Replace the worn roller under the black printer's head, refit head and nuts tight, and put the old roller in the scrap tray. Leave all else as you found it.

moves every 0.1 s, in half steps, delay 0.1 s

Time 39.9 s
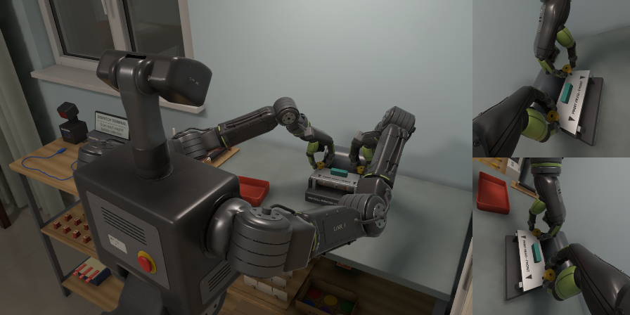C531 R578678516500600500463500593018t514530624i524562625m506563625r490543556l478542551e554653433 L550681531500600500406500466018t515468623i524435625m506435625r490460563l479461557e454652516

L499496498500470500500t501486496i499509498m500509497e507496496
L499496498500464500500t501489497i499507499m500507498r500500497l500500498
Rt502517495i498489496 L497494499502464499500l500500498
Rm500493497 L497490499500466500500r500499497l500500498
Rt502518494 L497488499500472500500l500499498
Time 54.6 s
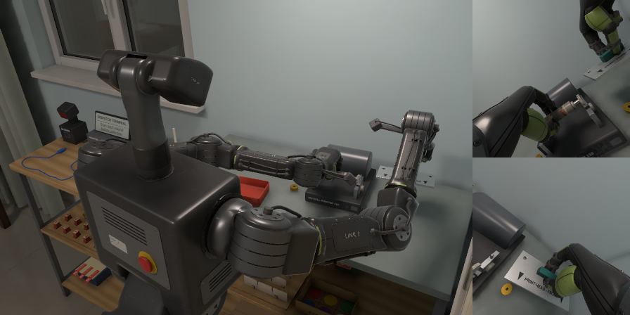C531 R607674504500600500547500588008t515535624i525557626m509558625r490540560l481535560e562653421 L556680517524585546460552425015t515469624i525439625m506439625r490458556l478459551e465651507

L397486526512498494500e422510554
L392492526510498493500e417508552
L392492526506498495500e414506547
L390496527502496499500e411502541
L390496527495496503500e407496537
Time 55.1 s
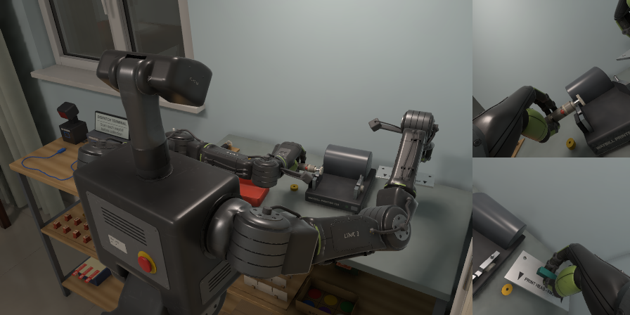C531 R607674505500600500547500588008t515535624i525557626m509558625r490540560l481535560e562653421 L527676525528580554464560429015t515469624i525439625m506439625r490458556l478459551e439653523

L393500528486498507500e401494531
L392500531480498510500e395488527
L395502532475498513500e394480521
L397504531470498516500e393476515
L398510530466498517500e395470507
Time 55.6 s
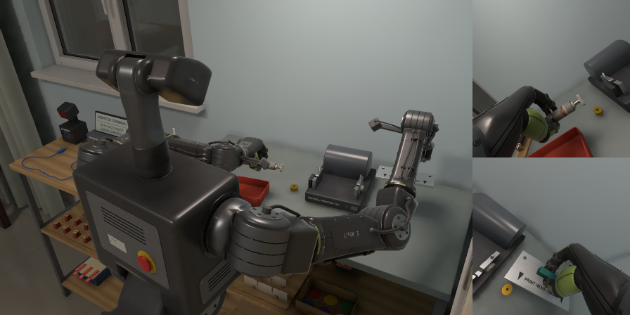C531 R607674505500600500547500588008t515535624i525557626m509558625r490540560l481535560e562653421 L502677532520589540461545420015t515469624i525439625m506439625r490458556l478459551e417651529

L406520528468498516500
L436542520477498512500
L466564508486498507500
L490558503493498504500
L498536501497500504500
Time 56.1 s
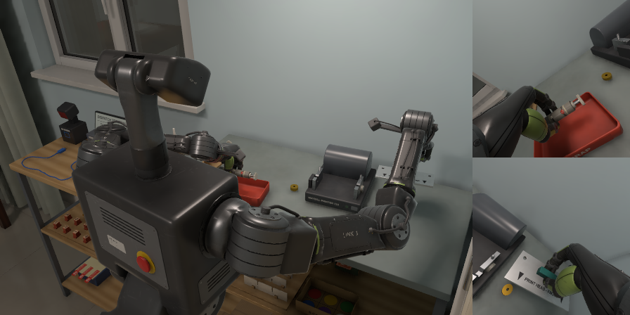C531 R607674505500600500547500588008t515535624i525557626m509558625r490540560l481535560e562653422 L484690537510598519459522411015t515469624i525439625m506439625r490458556l478459551e395649528

L499516498
L498502496500500500500
hold
L499496498
hold
Lt502477492m500511495r500499500l500499499
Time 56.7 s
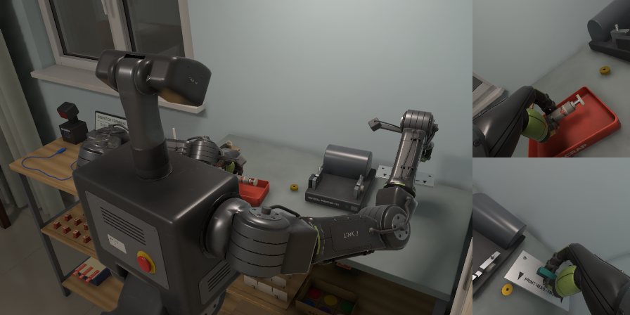C531 R607674505500600500547500588008t515535624i525557626m509558625r490540560l481535560e562653422 L484692537509598519459521411015t515469624i525439625m506439625r490458556l478459551e395650528

hold
hold
hold
L496508493500498500500
L495522489500496500500
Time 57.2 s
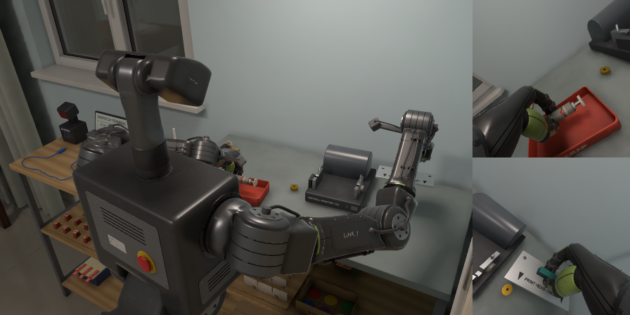C531 R607674505500600500547500588008t515535624i525557626m509558625r490540560l481535560e562653422 L484692537509598519459521411015t514469624i525440625m506439625r490457556l478458551e395650528

L495534491
L498538496
L498534496e503510496
L499524498e502504499
L499510498
